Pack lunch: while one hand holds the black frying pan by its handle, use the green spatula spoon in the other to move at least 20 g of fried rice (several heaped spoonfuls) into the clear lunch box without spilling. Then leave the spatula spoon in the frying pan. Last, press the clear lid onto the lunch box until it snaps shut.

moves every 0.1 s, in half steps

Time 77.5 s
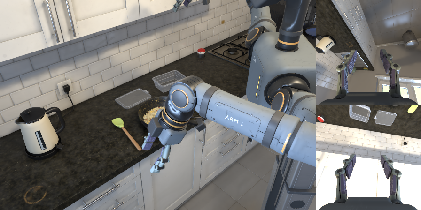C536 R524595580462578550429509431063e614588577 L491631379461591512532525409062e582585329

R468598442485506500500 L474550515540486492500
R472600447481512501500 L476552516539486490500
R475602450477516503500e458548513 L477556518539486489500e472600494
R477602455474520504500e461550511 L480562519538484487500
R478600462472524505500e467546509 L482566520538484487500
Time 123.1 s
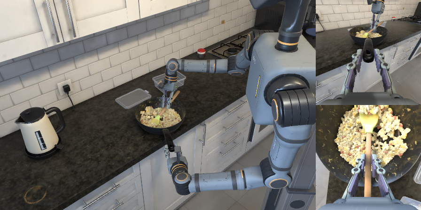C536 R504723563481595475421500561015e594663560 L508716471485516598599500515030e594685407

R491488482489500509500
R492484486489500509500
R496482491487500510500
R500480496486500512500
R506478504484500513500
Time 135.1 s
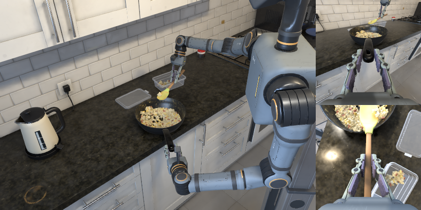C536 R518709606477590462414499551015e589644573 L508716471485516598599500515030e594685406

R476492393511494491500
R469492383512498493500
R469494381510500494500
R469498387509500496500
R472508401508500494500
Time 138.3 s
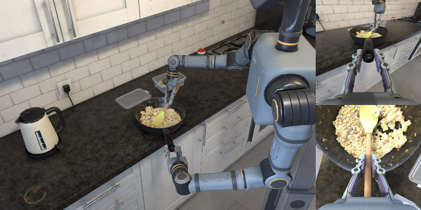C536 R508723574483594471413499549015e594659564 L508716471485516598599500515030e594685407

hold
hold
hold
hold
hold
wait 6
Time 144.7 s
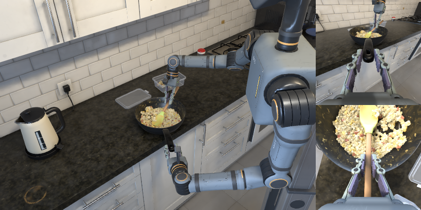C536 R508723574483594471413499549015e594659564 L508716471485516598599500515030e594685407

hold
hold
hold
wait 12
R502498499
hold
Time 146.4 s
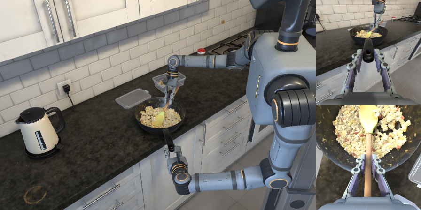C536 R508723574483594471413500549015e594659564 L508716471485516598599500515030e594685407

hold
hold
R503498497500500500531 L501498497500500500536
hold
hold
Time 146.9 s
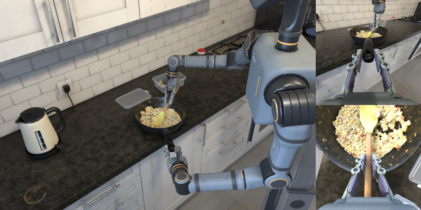C536 R508723574483594471413500549016e594659564 L508716471485516598599500515030e594685407

hold
R501496497
hold
hold
hold
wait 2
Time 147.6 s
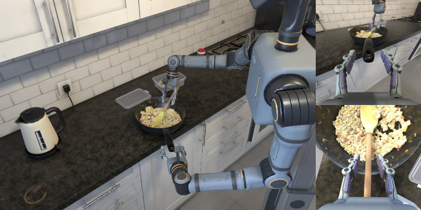C536 R508723574483594471413500549046e594659564 L508716471485516598599500515067e594685407

hold
hold
R503496497
R501482493 L503496492
R497464486 L505494485
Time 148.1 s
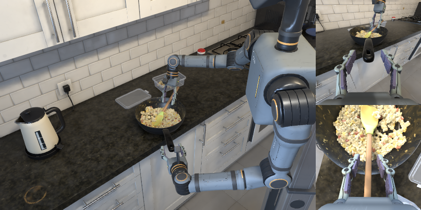C536 R508722574483594471413500549046e594658564 L508716471485516598599500515067e594685406

R493444477499504498500 L508488467
R492434469498508496516 L509480449
R494440459495522493500 L512472430
R497458450492538490500 L514468419503500501500
R502478441488554486500 L516468413
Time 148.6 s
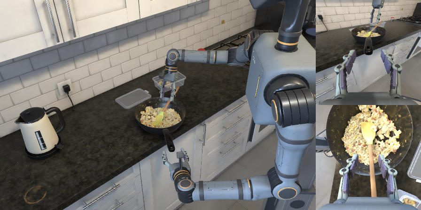C536 R506711566483594471422505563058e595655567 L510711458485516598599500515067e597685396

R503488438487562484500 L516470411
R503492438486564482500 L513474426
R503494438486566482500 L510482444
R503494438486566482500 L506490467
R503494438486566482500
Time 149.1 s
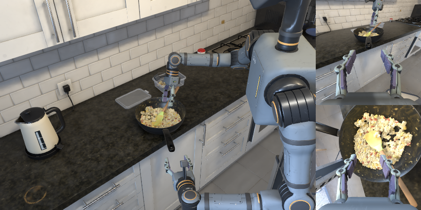C536 R506709552481594471464521591062e598657565 L512707444485516598599500515067e599682380

R503494438486564482500
R503492438486564482500 L502498499
R505492438486566482500
R505492438487566484500
R504494436487566484500
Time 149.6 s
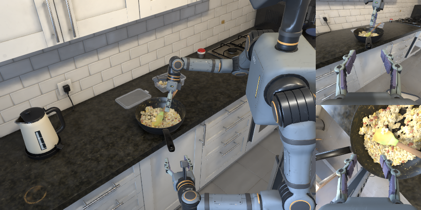C536 R506708538478593472516532593062e599663559 L512707444485516598599500515067e599682379

R504494436486566482500
R502494436486566482500
R503494438486566482500
R503494438486564482500
R503494438486564482500
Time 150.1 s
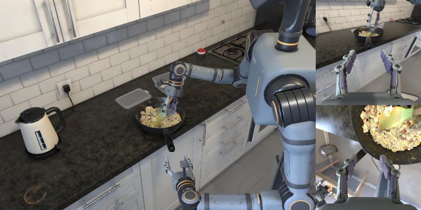C536 R506708525477594473564535569062e598673548 L512707444485516598599500515067e599682379

R503492438486564482500
R505494438488566481500
R505494438488566481500
R504494440487564484500
R503494449490552487500
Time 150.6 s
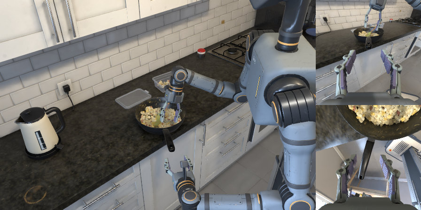C536 R507706511477594475593529525062e595682528 L512707444485515598599500515067e599682379

R502496462492540490500
R502496480495522493500
R503498492
R504498498499502498500
hold
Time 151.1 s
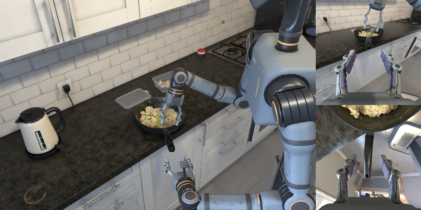C536 R507706507478594476596525511062e594684519 L512707444485515598599500515067e599682379

hold
hold
hold
R501498502
R501500502
hold
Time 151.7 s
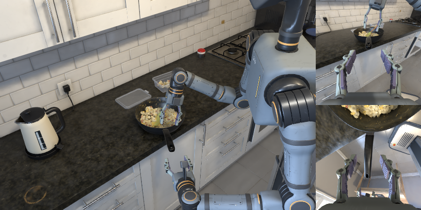C536 R507706507478594476596525511062e594684519 L512707444485515598599500515067e599682379

R503500501
hold
hold
hold
hold
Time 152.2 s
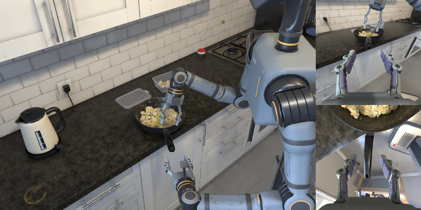C536 R507706507478594476596525511062e594684519 L512707444485515598599500515067e599682379

hold
hold
R499506498
R498516494
R494532490
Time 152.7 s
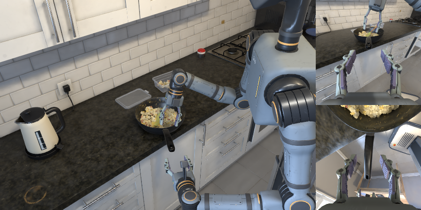C536 R506708507478594476596525511062e594684519 L512707444485515598599500515067e599682379

R491544489501500502500
R488550487
R490550487
R493540488
R494530492
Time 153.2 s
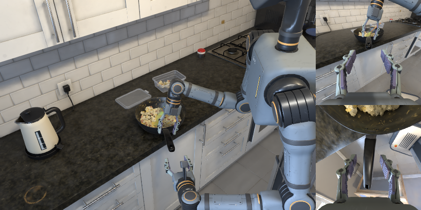C536 R504719504478594476596526511062e595685512 L512707444485515598599500515067e599682379

hold
R501506497
hold
hold
hold
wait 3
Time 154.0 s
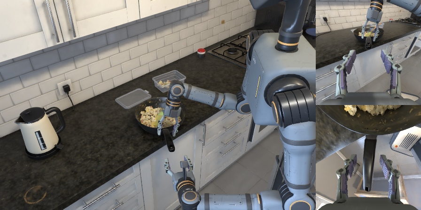C536 R503720504477594476596526511062e595685511 L512707444485515598599500515067e599682379

hold
R503498501500500500460
R503498501500500500460
R503498501500500500460
R501498502500500500460
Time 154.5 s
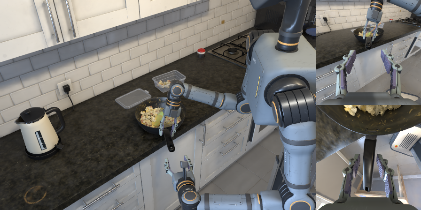C536 R503720504477594476596526511038e595685511 L512707444485515598599500515067e599682379

R500498500500500500460
R500498500500500500469
hold
hold
hold
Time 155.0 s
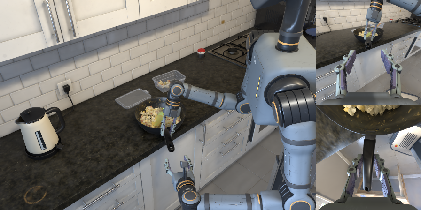C536 R503721504478594476596525510029e595685511 L512707444485515598599500515067e599682379

R502498499501498502500
hold
hold
hold
hold
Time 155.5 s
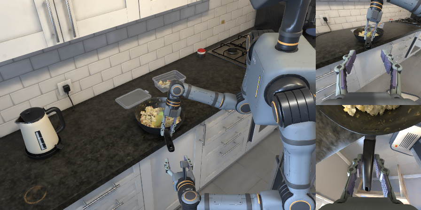C536 R503721504478595476596525510029e595685511 L512707444485515598599500515067e599682379

hold
hold
hold
hold
R510498503501492502500
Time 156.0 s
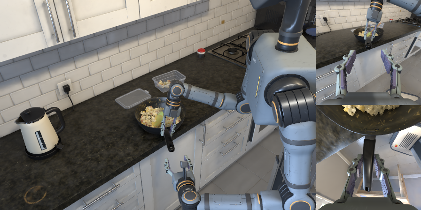C536 R503721504478595476596525509029e595685511 L512707444485515598599500515067e599682379

R522498506501484502500
R544498512502472504500
R560498519502464504500
R573498524501456502500
R577498531500454500500
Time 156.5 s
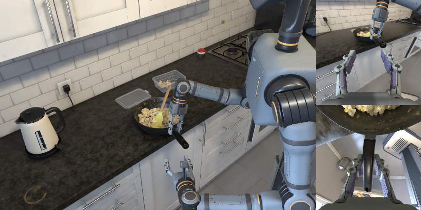C536 R514721507483594472591526533029e602684519 L512707444485515598599500515067e599682379

R578498537500452500500
R576498542500452500500
R571500547502452499500
R568500550502452499500
R564500556502452499500
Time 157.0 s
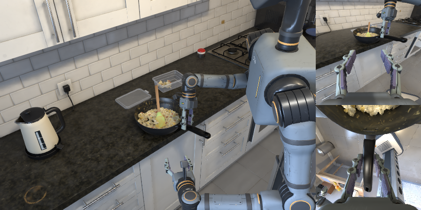C536 R530721517494594467572527564029e613674543 L512707444485515598599500515067e599682379

R562500561502452499500
R556500568504454498500
R552500569504454498500
R547500574504454498500
R544500575504454498500
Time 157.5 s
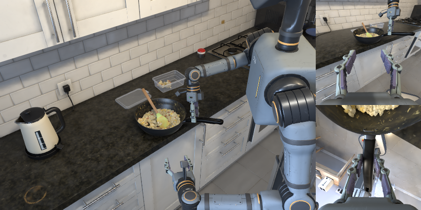C536 R542721531507594467543527586029e616653566 L512707444485515598599500515067e599682379

R536500578504456498500
R531500580504456498500
R523500583504456498500
R519500583504456498500
R513500583504456500500
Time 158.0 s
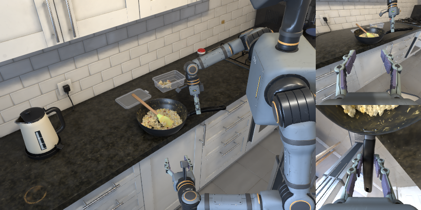C536 R547721549518594472509527596029e612637576 L512707444485515598599500515067e599682379

R507500581504456500500
R501498582504456500500
R494498580504456498500
R488498576504456500500
R483498574504454500500
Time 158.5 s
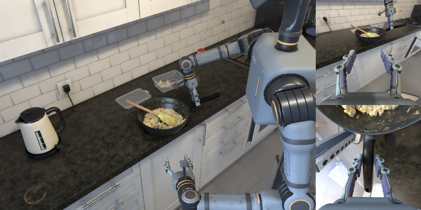C536 R546721567526594480474527593029e609641574 L512707445485516598599500515067e599682379

R478498567504454500500
R476498562504458500500
R478498546504468500500
R483498533504478500500
R492498516503488501500
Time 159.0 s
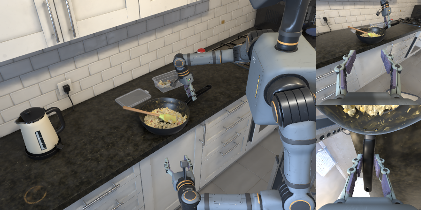C536 R541721579531594488451526583029e603652569 L512707444485516598599500515067e599682379

hold
R502498499503498501500
hold
hold
hold
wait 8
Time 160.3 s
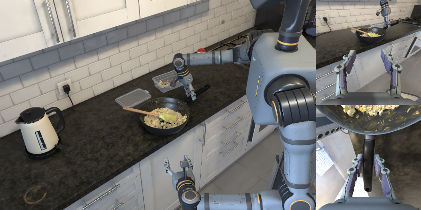C536 R541721580531595490449526582029e602653568 L512707444485516598599500515067e599682379

hold
hold
hold
hold
hold
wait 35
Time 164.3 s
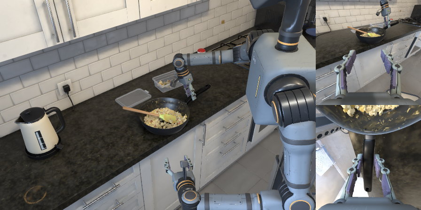C536 R541721580531595490449525582029e602653568 L512707444485516598599500515067e599682379

hold
hold
hold
hold
hold
hold
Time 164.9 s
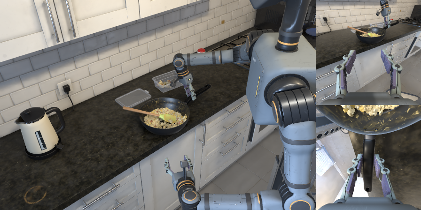C536 R541721580531595490449525582029e602653568 L512707444485516598599500515067e599682379

hold
hold
hold
hold
hold
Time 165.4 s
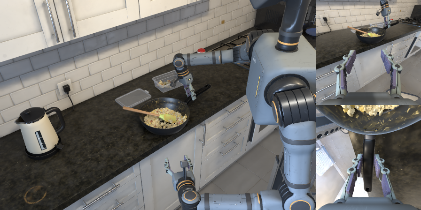C536 R541721580530595490449525582029e602653568 L512707444485516598599500515067e599682379

hold
hold
hold
hold
hold
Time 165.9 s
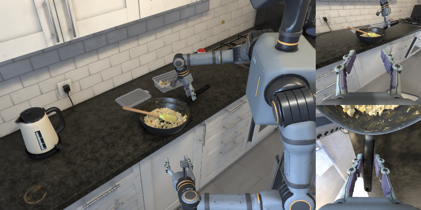C536 R541721580530595491449525582029e602653568 L512707444485516598599500515067e599682379

hold
hold
hold
hold
hold
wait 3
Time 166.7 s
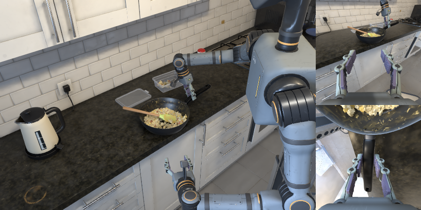C536 R541721580530595491449525582029e602653568 L512707444485516598599500515067e599682379

hold
hold
hold
hold
hold
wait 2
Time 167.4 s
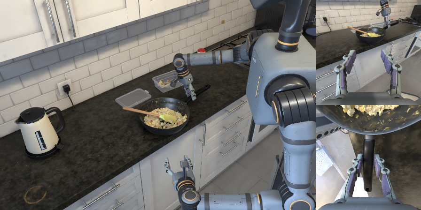C536 R541721580530595491449525582029e602653568 L512707444485516598599500515067e599682379

hold
hold
hold
hold
hold
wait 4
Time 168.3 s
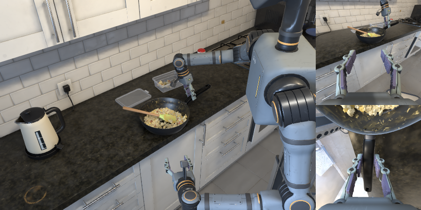C536 R541721580530595491449525582029e602653568 L512707444485516598599500515067e599682379

hold
hold
hold
hold
hold
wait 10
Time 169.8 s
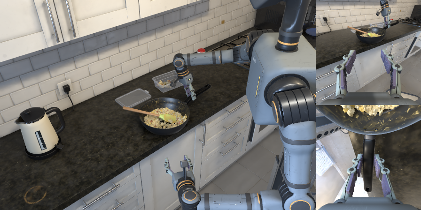C536 R541721580530595491449525582029e602653568 L512707444485516598599500515067e599682379

hold
hold
hold
hold
hold
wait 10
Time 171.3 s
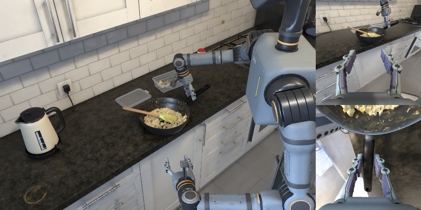C536 R541721580530595491449525582029e602653568 L512707444485516598599500515067e599682379

hold
hold
hold
hold
hold
R502498499500500500531
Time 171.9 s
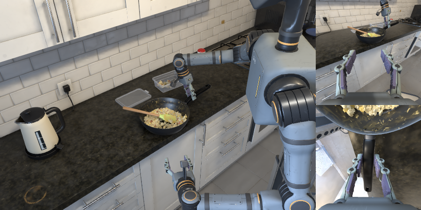C536 R541721580530595491449525582029e602653568 L512707444485516598599500515067e599682379

hold
hold
hold
hold
R503496497
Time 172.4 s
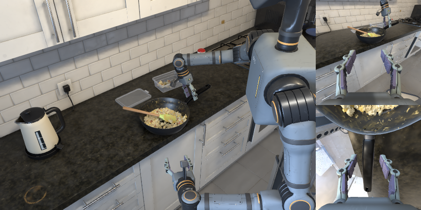C536 R541721580530595491449525582060e602653568 L512707444485516598599500515067e599682379

hold
hold
hold
hold
hold
R501494497
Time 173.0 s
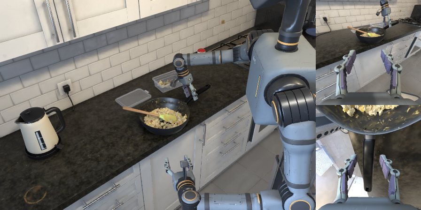C536 R541721580531595491449525582060e602653568 L512707444485516598599500515067e599682379

R499480498
R496460500
R489440505500502500500
R484426509501504502500
R473428520502514506478
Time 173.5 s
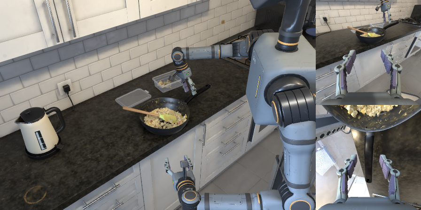C536 R538710581530595490450524583060e601647572 L512707444485516598599500515067e599682379

R464440534507530512500
R453456549511544517500
R447468561515554520500
R442476565516558524500
R439478568517560525500
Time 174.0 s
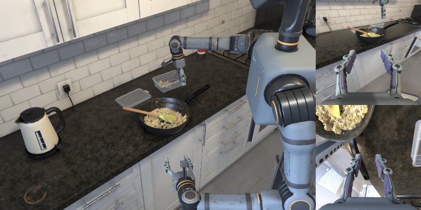C536 R528702592515598491477513596038e598641575 L512707444485516598599500515067e599682379

R439478568519562525500
R439476568519562525500
R439476568519562525500
R437474569519560525500
R437470569519560525500
